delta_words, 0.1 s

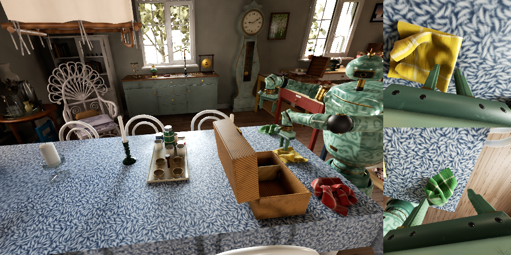R 549 492 1282, -1 100 1, -59 -1 81, 90. L 577 650 998, 1 100 -7, -24 7 97, 34. Base. Camera 683, -1 44 90, 100 3 0

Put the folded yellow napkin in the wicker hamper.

R right 0 L right 1 down 6 B500500500
